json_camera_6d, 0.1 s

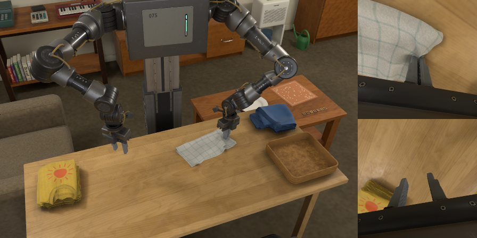R -245 126 1495, 5 72 69, 90 26 -34, 40. L 244 90 1832, -4 78 62, 81 -34 48, 3. Base. Camera 2037, 0 -77 -64
{"right": {"position": [-0.245, 0.126, 1.495], "rotation": [0.427, -0.639, 0.640, 0.903, 0.259, -0.343], "gripper": 0.040}, "left": {"position": [0.244, 0.090, 1.832], "rotation": [-0.582, -0.521, 0.625, 0.812, -0.338, 0.475], "gripper": 0.003}, "base": [0.000, 0.000, 0.000]}

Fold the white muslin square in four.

{"right": {"position": [-0.245, 0.126, 1.495], "rotation": [0.426, -0.639, 0.640, 0.903, 0.259, -0.343], "gripper": 0.040}, "left": {"position": [0.242, 0.093, 1.832], "rotation": [-0.582, -0.521, 0.624, 0.813, -0.340, 0.474], "gripper": 0.003}, "base": [0.000, 0.000, 0.000]}
